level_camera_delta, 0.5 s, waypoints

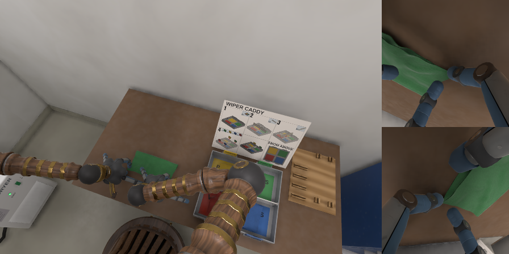R -133 1058 239, 23 91 35, 51 -42 75, 16, tips 0 -18 179, 143 0 160, 0 18 179, -144 0 159. L -339 1059 315, 22 92 34, -51 40 -76, 16, tips 0 18 179, 146 0 158, 0 -18 179, -146 0 157. Base. Camera 1090, 0 88 48, 100 0 0

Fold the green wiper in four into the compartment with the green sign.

R494497480488500508501t500500500i504500496m500500500r498500498 L492498480490500507501t500500501i501500500m500500500r501500501 B500500500
